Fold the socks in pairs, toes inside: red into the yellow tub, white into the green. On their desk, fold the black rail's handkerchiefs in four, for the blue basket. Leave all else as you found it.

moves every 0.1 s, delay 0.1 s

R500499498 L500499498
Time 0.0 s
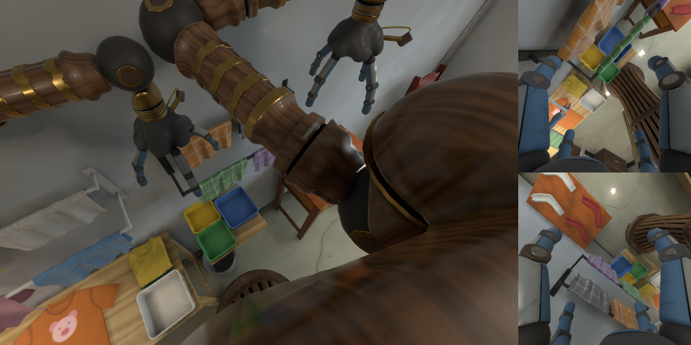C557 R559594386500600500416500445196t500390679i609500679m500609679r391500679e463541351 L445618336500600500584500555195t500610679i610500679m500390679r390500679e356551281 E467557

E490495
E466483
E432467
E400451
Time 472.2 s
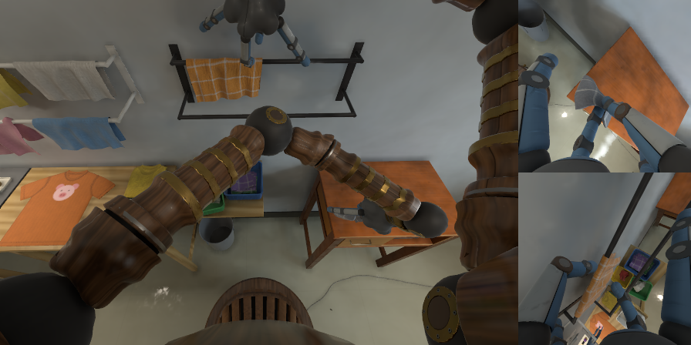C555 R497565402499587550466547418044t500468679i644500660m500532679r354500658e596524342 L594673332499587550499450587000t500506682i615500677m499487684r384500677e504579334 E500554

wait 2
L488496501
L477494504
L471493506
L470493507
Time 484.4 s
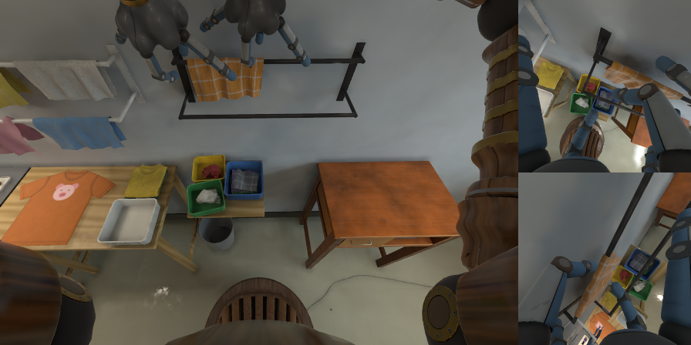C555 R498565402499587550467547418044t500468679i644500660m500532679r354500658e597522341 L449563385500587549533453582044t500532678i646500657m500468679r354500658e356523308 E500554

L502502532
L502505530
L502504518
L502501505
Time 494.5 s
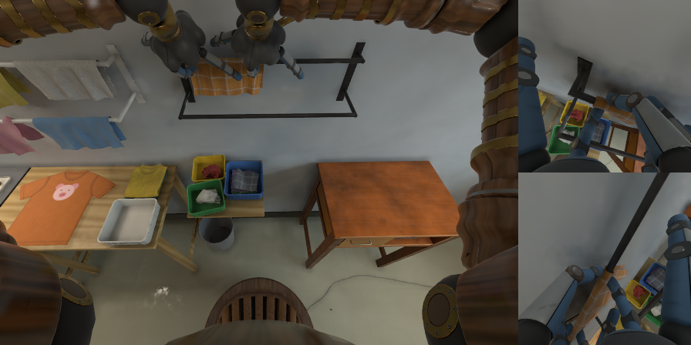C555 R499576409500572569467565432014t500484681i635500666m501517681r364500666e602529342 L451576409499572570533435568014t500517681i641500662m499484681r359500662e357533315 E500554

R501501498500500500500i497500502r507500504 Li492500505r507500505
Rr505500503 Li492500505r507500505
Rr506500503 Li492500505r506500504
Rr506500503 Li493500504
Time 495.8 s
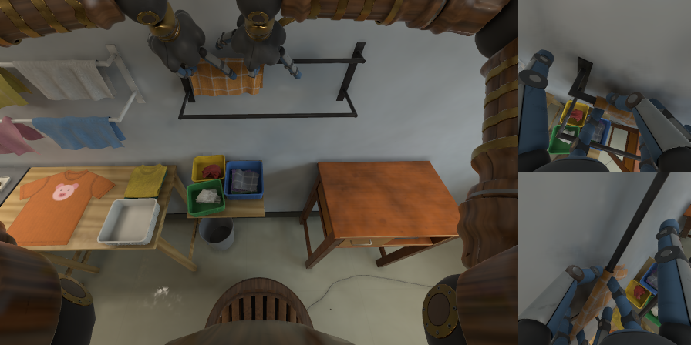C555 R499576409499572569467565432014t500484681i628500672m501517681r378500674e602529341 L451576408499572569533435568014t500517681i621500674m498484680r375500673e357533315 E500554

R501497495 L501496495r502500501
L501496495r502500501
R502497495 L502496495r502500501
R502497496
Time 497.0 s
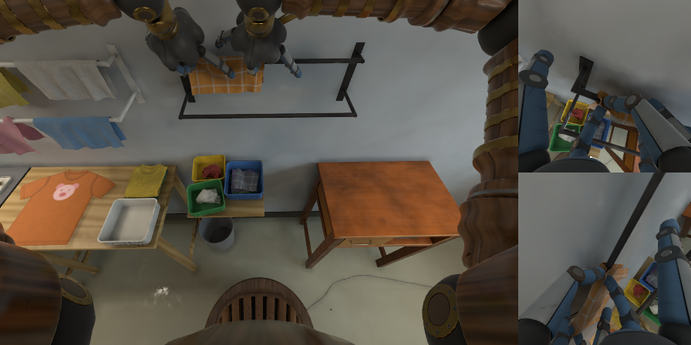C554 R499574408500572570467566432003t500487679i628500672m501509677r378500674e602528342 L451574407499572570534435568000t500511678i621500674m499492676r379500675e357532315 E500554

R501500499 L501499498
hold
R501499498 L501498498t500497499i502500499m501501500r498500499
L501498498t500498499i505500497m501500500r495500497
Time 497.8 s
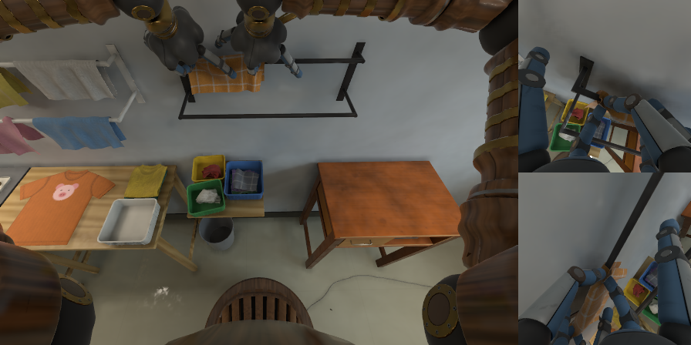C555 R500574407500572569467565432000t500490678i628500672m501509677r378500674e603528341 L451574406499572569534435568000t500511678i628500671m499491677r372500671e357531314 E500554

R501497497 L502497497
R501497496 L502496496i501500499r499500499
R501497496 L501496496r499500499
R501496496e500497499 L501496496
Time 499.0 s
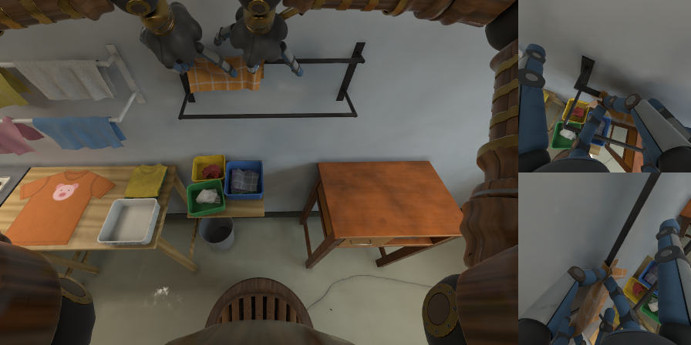C555 R499571404500572569467565432000t500490678i628500672m501509677r378500674e603526340 L451571404499572569534435568000t500511678i632500669m499491677r369500669e356530313 E500554

hold
hold
hold
hold
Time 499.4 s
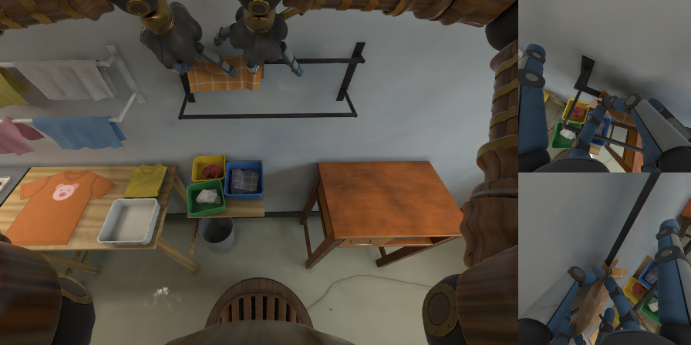C555 R499571404500572569467565432000t500490678i628500672m501509677r378500674e603526340 L451571404499572569534435568000t500511678i632500669m499491677r369500669e356530313 E500554

hold
hold
hold
R501491491496500500500 L501491492496500500500
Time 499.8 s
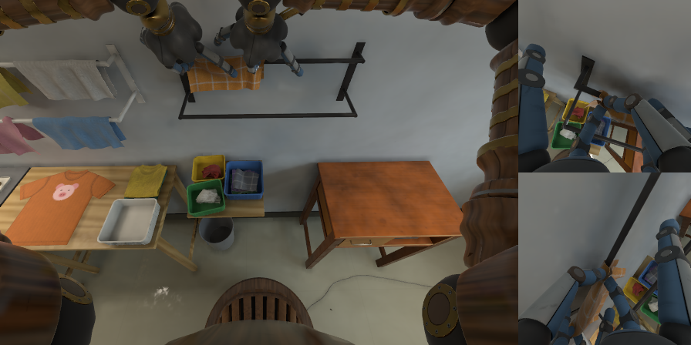C555 R499571404500572569467565432000t500490678i628500672m501509677r378500674e603526340 L451571404499572569534435568000t500511678i632500669m499491677r369500669e356530313 E500554

R501483484492500500500t500507497m499493496r502500501 L501483484492500500500t500498499
R502480479490500500500t500507496i503500498m499492495r504500502 L502480479490500500500t500497499i498500501m501503499r501500501
R502483476489500500500t500507496i502500499r505500502 L502482476489500500500r502500502
R502485472489500500500t500507496m499491495r504500502e498493498 L503485472489500500500t500496498i496500502m501504498r504500503
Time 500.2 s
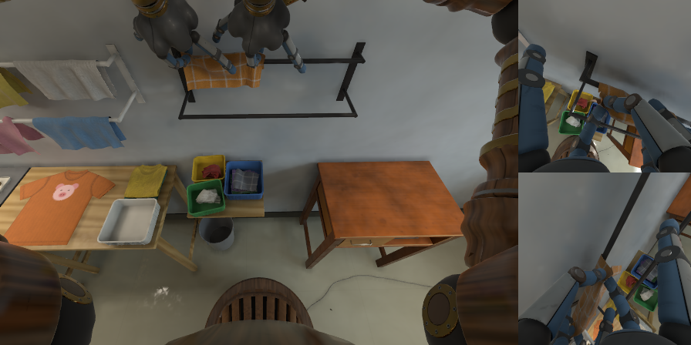C555 R500565397499580560467557425000t500490678i628500672m501509677r380500675e602523339 L451565397500580561534443575000t500511678i630500669m499491677r369500669e357525311 E500554

R503487468489500500500e499492497 L503487469489500500500t500495497i494500503m501505497r506500504
R504489465489500500500r502500501e500494497 L503489465489500500500t500494497i492500504m501507497r506500503
R505493463489500500500e501498498 L505493463489500500500i492500504m501508496r506500503
R510501462491500500500e507502498 L510500462490500500500t500493496i493500504m501509495r505500503
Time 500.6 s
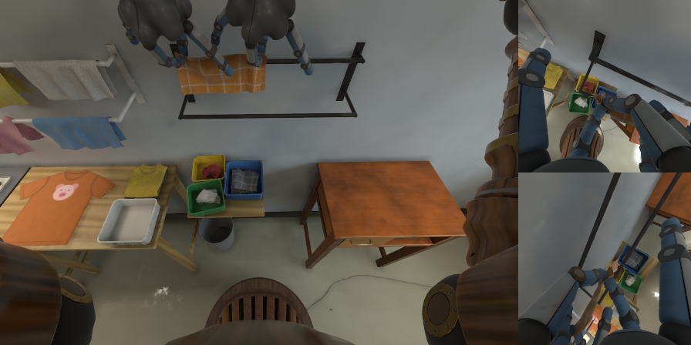C555 R500561383499588547467544417000t500490678i629500671m501509677r384500677e602519338 L452561382500588547534455583000t500511678i623500673m499491677r376500673e358520309 E500554

R516508462492500500500e513506497 L515507462492500500500t500492496i494500503r506500503
R522515465493500500500i499500500e519512496 L521515465493500500500
R527520471493500499500e523516495 L526519470493500500500
R529523478495500499500i499500501e526517493 L529521478495500500500r503500501
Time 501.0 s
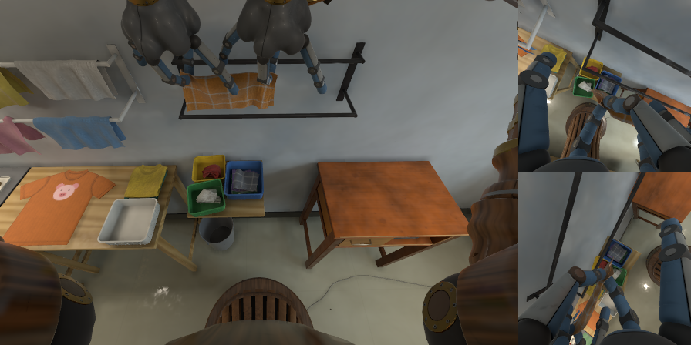C554 R507565368499593538467535412000t500490678i628500671m501509677r384500677e608521336 L458565367500593537534465587000t500510679i617500676m499491677r382500676e360518310 E500554

R530525484496500500500i495500503e528519491 L529524484497500500500i499500501m501510494e519514529
R532527488e531522489 L530527487498500500500e521525536
R534530490498501500500i498500501e533525487 L531529489498500500500t500493496m501509495e524519533
R536532490i499500500e534527484 L533531490498500500500t500492495m501510494e527510529
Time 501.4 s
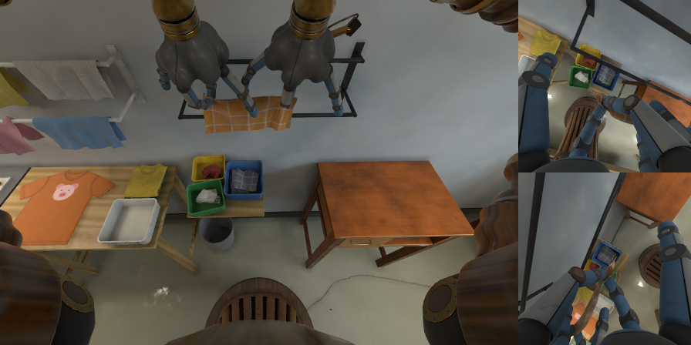C555 R520576361499594534467531411000t500490678i624500674m501509677r384500677e621529331 L471577360500594533533469589000t500510679i616500677m499491677r384500677e367522321 E500555

R537532490498500499500i499500501e536527481 L535532490
R538532493i497500501 L536532492499501500500
R537533495499500500500 L535532495
R537532497i500500499 L535532497
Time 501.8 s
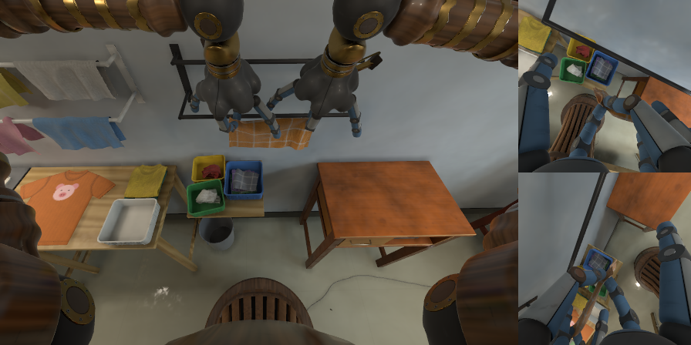C554 R536591358499595532467530410000t500490678i622500675m501509677r384500677e636540322 L486591357499595531534471589000t500510678i616500677m499491677r384500677e380525333 E500555

R536531498501500500500i497500501 L535531498501500499500
R536531499i495500502e529527467 L535530498
R536531499502500499500 L536530498502500499500
R536530499i496500502 L536530498
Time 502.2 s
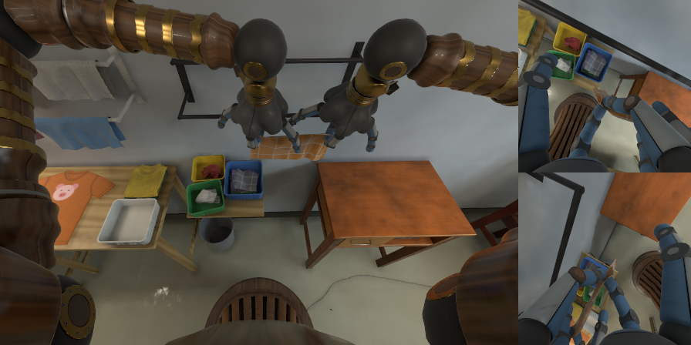C555 R552605358499595532467530411000t500490678i618500676m501509677r384500677e650554309 L501605356499595532534470589000t500510678i616500677m499491677r384500677e396529343 E500554

R536530499502500500500 L536530499502500499500
R536530500 L536531500
R535530500502501500500 L536531500502501500500
R535530500502501499500e516522459 L535530500
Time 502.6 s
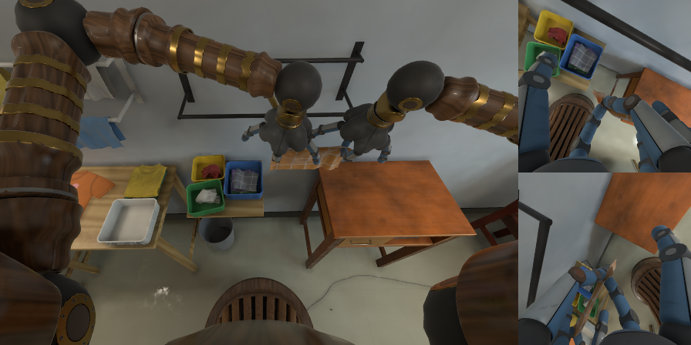C555 R568619358498594535467532411000t500490678i616500677m501509677r384500677e660567291 L518619357499594534534468589000t500510678i616500677m499491677r384500677e415536351 E500555

R534530500502500499500 L534530500502500499500
R533529500 L533530500
R532529499502500500500 L532530500502500499500
R532530500 L531530500502500499500
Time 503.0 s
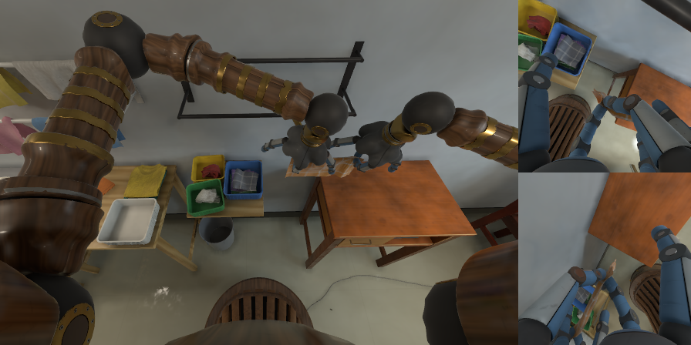C554 R584633359499593536467534412000t500490678i615500677m501509677r384500677e666577273 L533633357499593536534467588000t500510678i616500677m499491677r384500677e433544355 E500555

R531530500502501500500 L531529500502500499500
R530529500 L530529500502501499500
R529528500502500499500 L529529500502501499500
R528528500502500499500 L528528501502500499500
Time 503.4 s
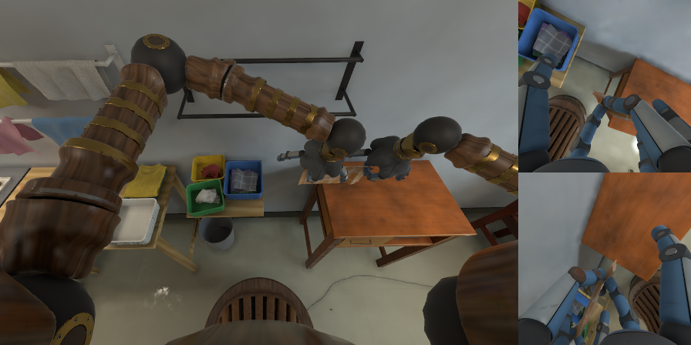C554 R597646359499592538467536413000t500490678i615500677m501509677r384500677e667586256 L547646358499592538534464587000t500510678i616500677m499491677r384500677e448553356 E500555

R528528500502500500500 L527527501502500499500
R527527500502500500500 L526527500502500499500
R525526500 L526526500502500499500
R524525500502501500500 L524526501
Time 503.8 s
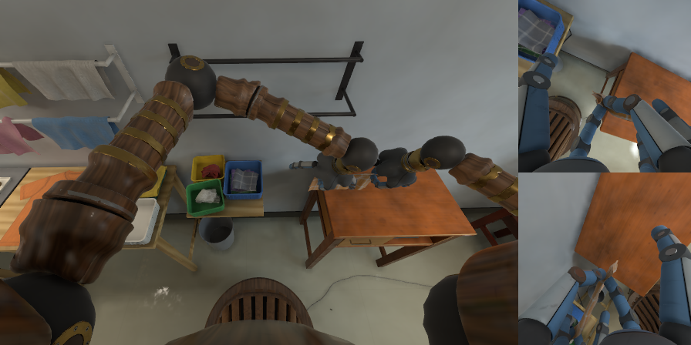C554 R610659360499591541467538414000t500490678i615500677m501509677r384500677e666592244 L559659358499592540534462586000t500510678i616500677m499491677r384500677e462562355 E500554

R524524500 L523525501502500499500
R523524499 L522524501
R522523500501500499500 L522523501502501499500
R521522501502500499500 L520522501
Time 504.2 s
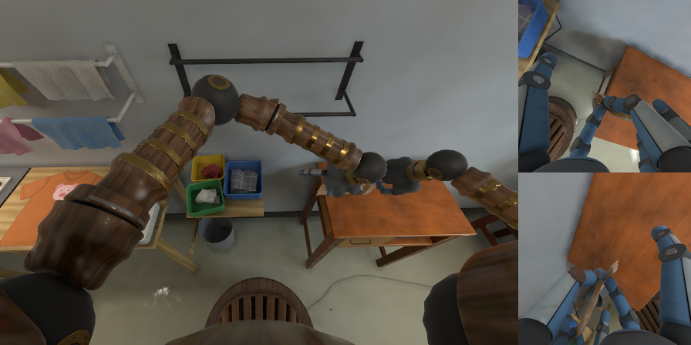C554 R621671360499591542467539414000t500490678i615500677m501509677r384500677e665596237 L570670359499591542534461586000t500510678i616500677m499491677r384500677e473570351 E500554

R518520500 L518520501
R510511499501500500500 L510511500501500499500
R502503499 L502503499
Lt500493497m501508496
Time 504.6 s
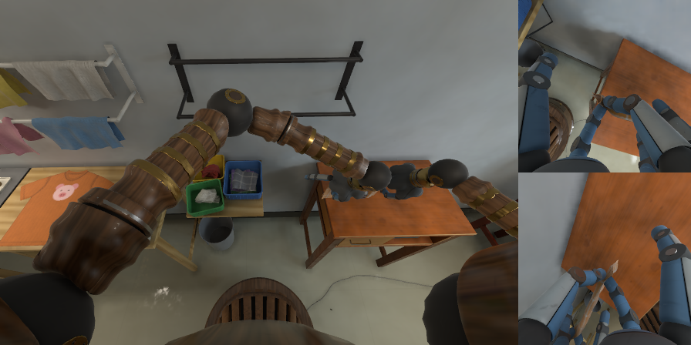C554 R627678361499590544467541415000t500490678i615500677m501509677r384500677e663599233 L576677359500590543534459585000t500510678i616500677m499491677r384500677e480576348 E500554

L498498500t500496498i501500499m501504498r499500500
Lt500497498i506500497m501503498r494500497
Li508500496m501504498r492500496
R499499500 L499499499i509500495r491500496
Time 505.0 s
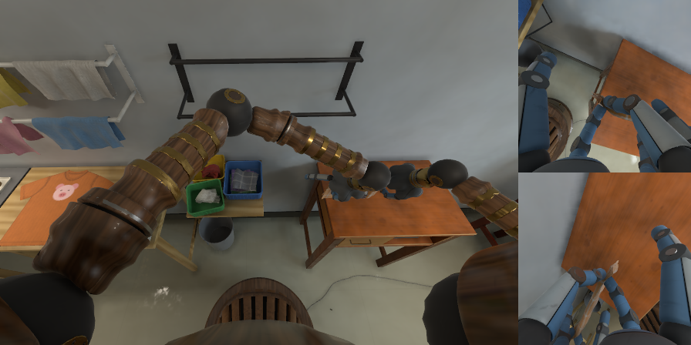C554 R627678361499590544467541415000t500490678i615500677m501509677r384500677e664599233 L577677359500590543534459585000t500510679i619500676m499491677r381500676e481576348 E500554

R498498500 L498498500t500496498i507500496r493500496
hold
Lr498500498
Li502500499
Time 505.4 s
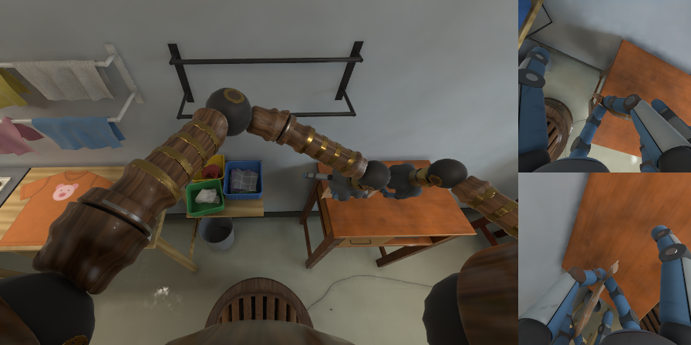C554 R627678361499590544467541415000t500490678i615500677m501509677r384500677e664599234 L576677360500590543534459585000t500511679i627500671m499491677r373500671e480576348 E500554

hold
Lr499500500
hold
hold
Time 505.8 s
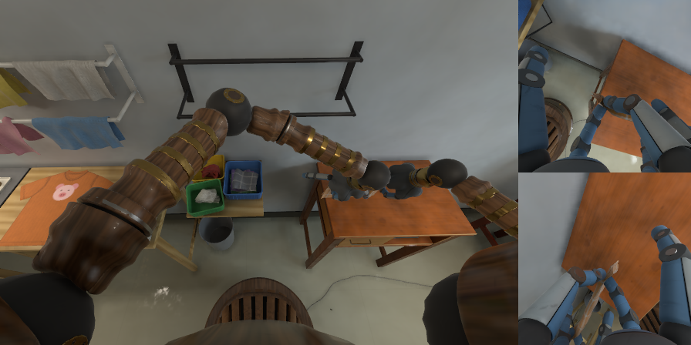C554 R627678361499590544467541415000t500490678i615500677m501509677r384500677e664599234 L576677360500590543534459585000t500511679i628500671m499491677r371500670e480576348 E500554

hold
R499500499 L498501498
R499507498 L499507498501500500500
R499514496501500500500 L499514497
R499517494 L500518495501500501500
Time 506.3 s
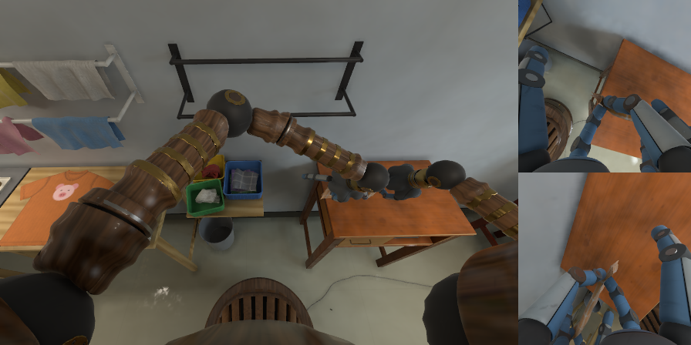C554 R627680361499590544467541415000t500490678i615500677m501509677r384500677e663600234 L576679359500590544534458584000t500511679i628500671m499491677r372500671e481577348 E500555

R499517492501501500500e498502496 L499519494501499500500
R499517490502501500500e502491498 L499518492501499500500
R499516488e505485498 L499517490501500500500
R499515484e505485497 L499517485
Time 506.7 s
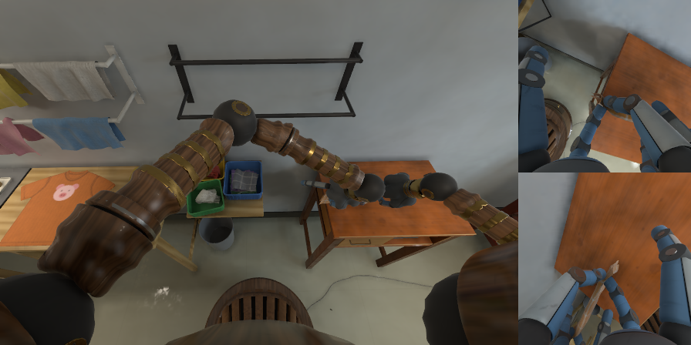C554 R626689358499589546466543416000t500490678i615500677m501509677r384500677e663601231 L576688357499589545533458584000t500511679i628500671m499491677r372500671e483582346 E500554

R499515481501500500500e504485495 L500515482502500499500
R499515478e503486493 L499515478
R499514476501500500500e503485492 L499514475501500500500
R500513476e503485492 L500513475
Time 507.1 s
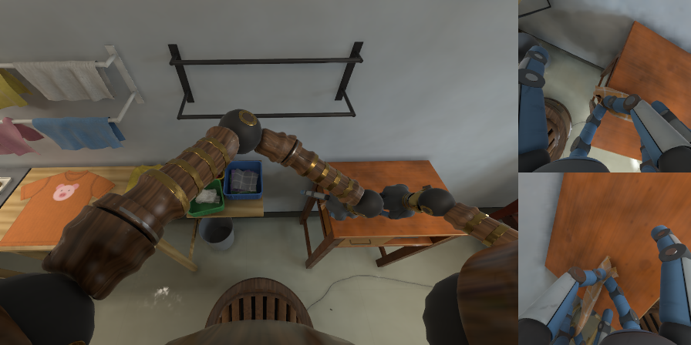C554 R626696350500588547466544417000t500490678i615500677m501509677r384500677e664595228 L576696349499588547533456584000t500511679i628500671m499491677r372500671e486587344 E500554

R500512476e502487493 L499513476501500500500
R499511476501499500500e502486493 L499513476
R498511476e502486494 L500511476501500500500
R500510476e501489492 L499510476
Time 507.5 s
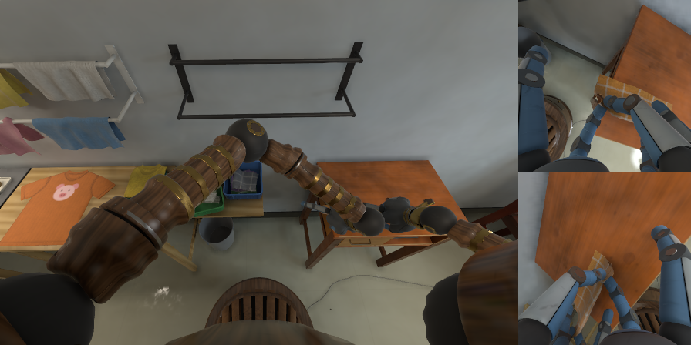C554 R627701340499588548467545417000t500490678i615500677m501509677r384500677e665589223 L577701339499588548533455583000t500511679i628500671m499491677r372500671e490592340 E500555

R500509476e500491491 L499509476
R500508476e501488494 L500508477
R499507477e503484499 L500507478
R499507479e503486500 L499507478
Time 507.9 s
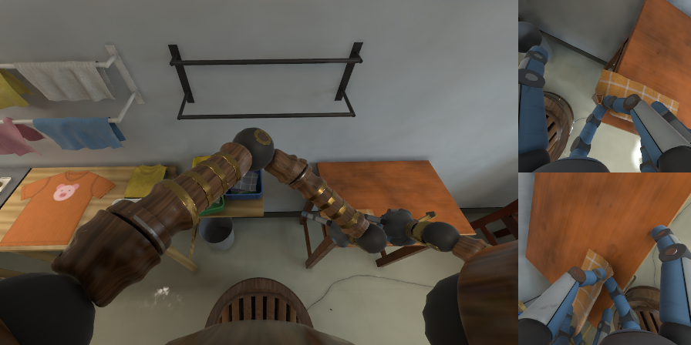C554 R627706330499588548467545417000t500490678i615500677m501509677r384500677e665585219 L577706329499588548533455583000t500511679i628500671m499491677r372500671e494596337 E500554

R499506480500500500500e503486501 L499506480501500500500
R499506481e503486502 L499506482
R500505484501500500500e502489502 L500505483
R500503490e501495502 L499503490
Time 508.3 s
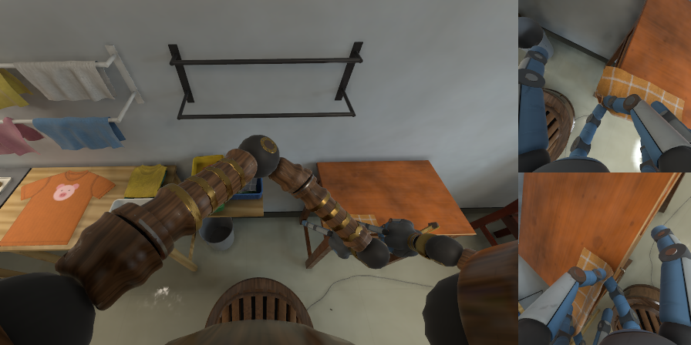C554 R627709321499587549467546418000t500490678i615500677m501509677r384500677e665580218 L577709321499587549533454582000t500511679i628500671m499491677r372500671e497599334 E500554

Re501498503
hold
hold
hold
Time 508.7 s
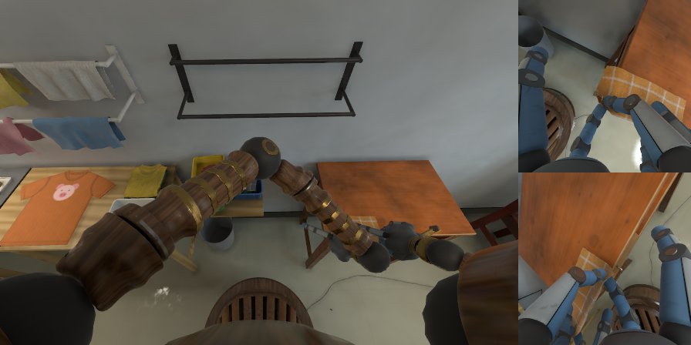C554 R627709320499587549467546418000t500490678i615500677m501509677r384500677e665578218 L576709319499587549533454582000t500511679i628500671m499491677r372500671e498600333 E500554

R499499499
L499499498
L499500498
hold
hold
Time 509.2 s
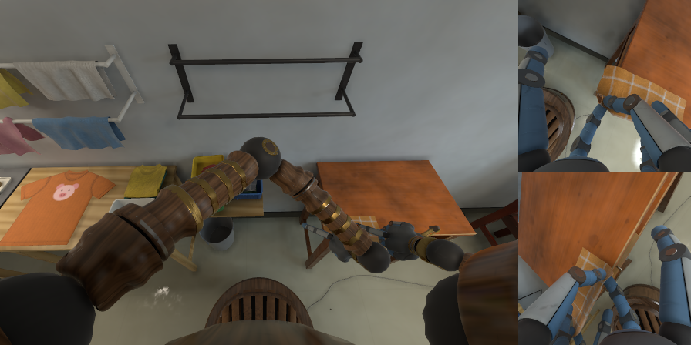C554 R627709320499587549467546418000t500490678i615500677m501509677r384500677e665578218 L576709319499587549533454582000t500511679i628500671m499491677r372500671e498600333 E500554

hold
R502499500 L502499500
R504499500 L504499500
R505499500 L505499500
R504499500 L504499500
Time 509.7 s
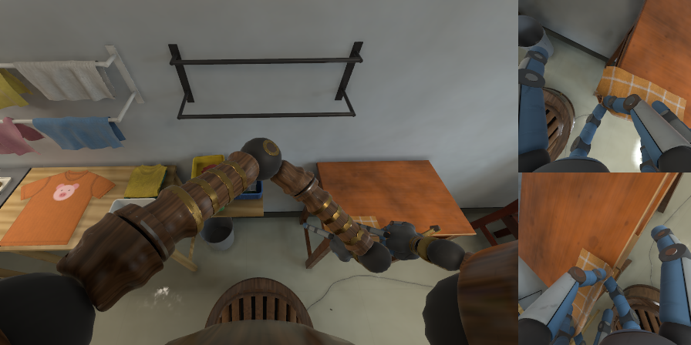C554 R628709320499587549467546418000t500490678i615500677m501509677r384500677e666578218 L578709319499587549533454582000t500511679i628500671m499491677r372500671e499600332 E500554

R502499500 L502499500
hold
hold
Lt500497498m501503498
Rt500498498i508500496m499501498r492500496 Lt500504500i505500497m501495501r495500497
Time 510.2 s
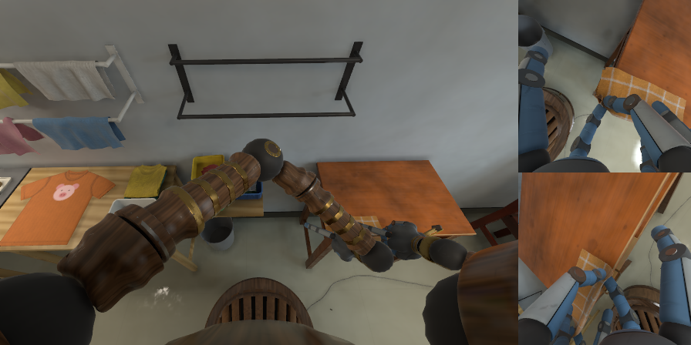C554 R629709320499587549467546418000t500490678i615500677m501509677r384500677e666577219 L579709320499587549533454582000t500511679i628500671m499491677r372500671e500600332 E500554

Rt500484501i519500490m499518501r483500491 Lt500520502i512500491m501480502r488500491
Rt500474501i522500487m500525501r473500483 Lt500523501i515500489m501471502r485500489
Ri516500489m500528503r481500487 Lt500522500i513500490m500474501r487500490
Rt500484500i510500492r486500489 Lt500513499
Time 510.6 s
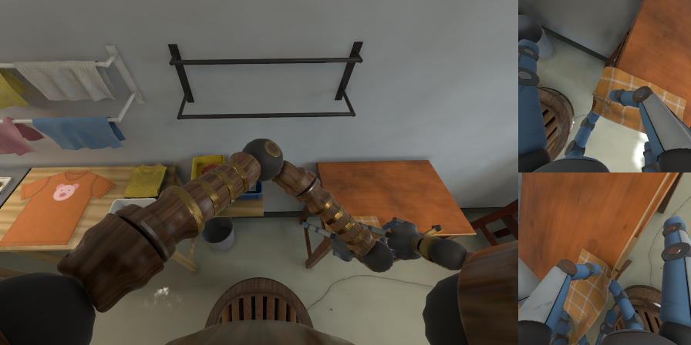C554 R629709320499587549467546418036t500471679i634500667m500526677r364500665e666577219 L579709320499587549533454582039t500530680i641500662m500471679r359500662e499600332 E500554

Ri510500492r493500494
hold
hold
hold
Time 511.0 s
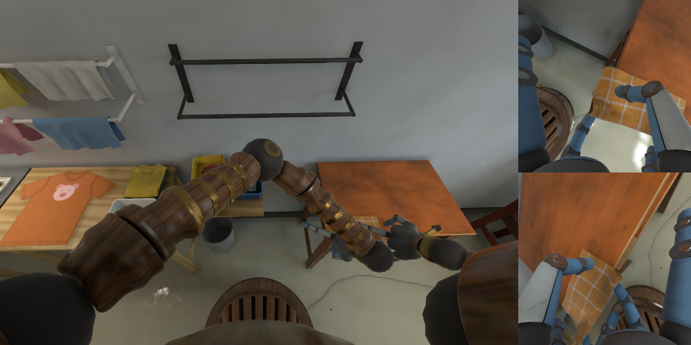C554 R629709320499587549467546418060t500460679i646500658m500539679r354500658e666577219 L579709320499587549533454582059t500539679i645500658m500460679r354500658e499600332 E500554

R499497499 L499497498
R498488497499500500500 L499488496501501500500
R497478496497500500500 L498477493
R497472498495500499500 L494471494500500499500
R497472502493500499500 L491470496498500499500
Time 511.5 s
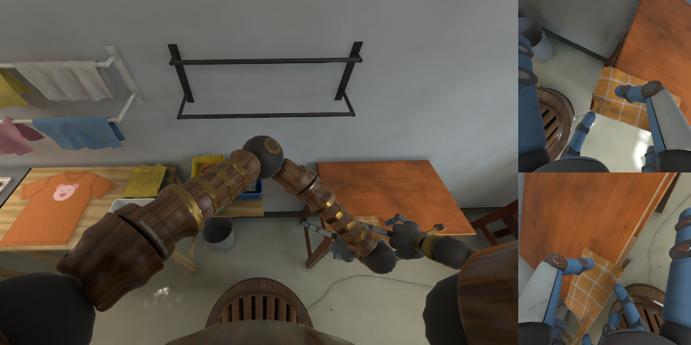C554 R629705320499588547467544417060t500460679i646500658m500539679r354500658e667571221 L578705318500587550534453582060t500539679i645500658m500460679r354500658e499597333 E500554

R496473504492500500500 L486470498496500500500
R496475505493501500500 L484469499496500501500
R495480505495502500500 L482469499497500501500
R495485504496503499500 L481468500
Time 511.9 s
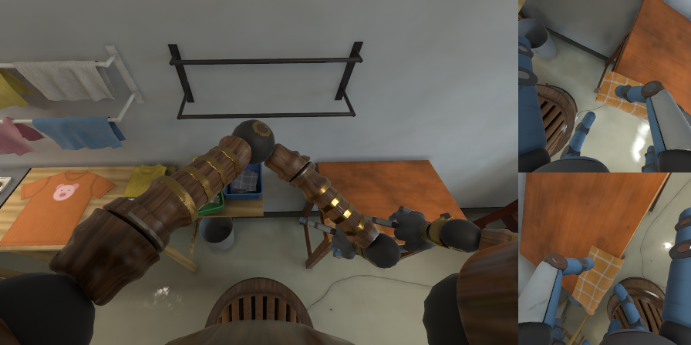C554 R628693321500592538466536413060t500460679i646500658m500539679r354500657e669553235 L574691317500589546534457584060t500539679i645500658m500460679r354500658e493590339 E500554

R494489502498505498500e500499509 L480468502498499500500
R493490502500506497500e501510498 L478467505
R492491503501507497500e502513496 L476467507
R491492503501507497500e501516500 L475467510499500501500
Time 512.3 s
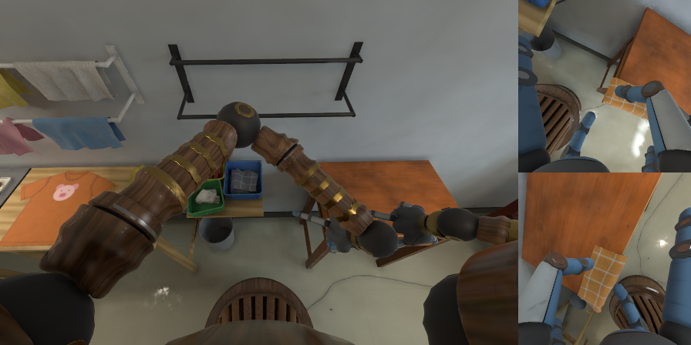C554 R626688322505594535461534415060t500460679i646500658m500539679r354500657e669551238 L565678318501590543533459585060t500539679i645500658m500460679r354500658e484582346 E500554

R490493503501508496500e502517503 L474467513
R489494503502508496500 L474467514
R488496503502508496500 L473468513499499501500
R487497502501508496500 L474468513
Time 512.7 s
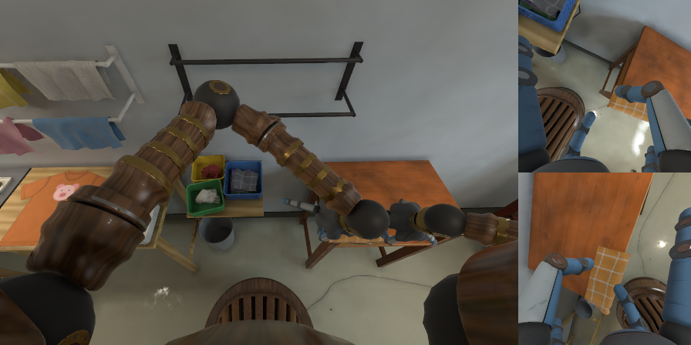C554 R622685324514593535453537420060t500460679i646500658m500539679r354500657e670558238 L554663324501591542534460585060t500539679i645500658m500460679r354500658e472572352 E500555

R485498501502509496500 L476469512
R482499502504511495500 L478470512
R478501501505512494500 L479472511
R473503501506512494500 L480472511e477477503
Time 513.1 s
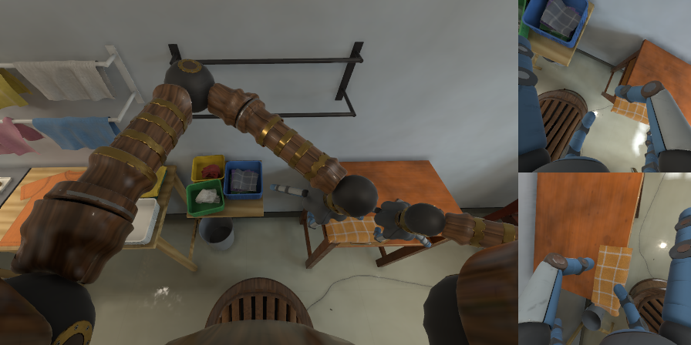C554 R617685325524590536444543429060t500460679i646500658m500539679r354500657e670571242 L544650329500591542533461586060t500539679i645500658m500460679r354500658e459563356 E500554

R470504502506513493500 L481473512501500500500
R467505501506513493500e483565533 L481474512
R465506501506512494500e475566534 L481475512
R465507501505512494500 L482475511501500501500
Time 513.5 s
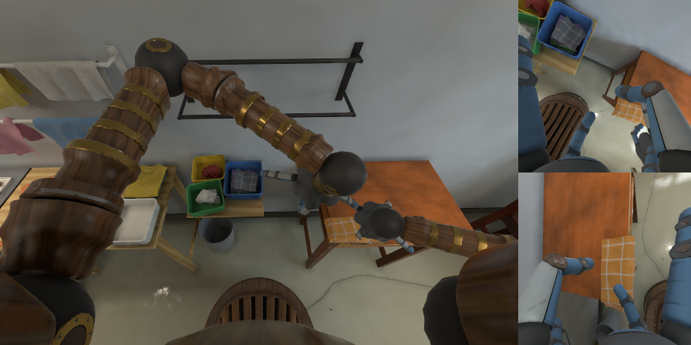C554 R605686326539584537436554445060t500460679i646500658m500539679r354500657e665596254 L536638335500591542534460585060t500539679i645500658m500460679r354500658e448554357 E500554

R466507501505512493500 L483475511
R468508501505512494500e464550538 L484478510501500500500
R475509498e477514550 L488484507
R484507497501503498500e490475568 L493491503
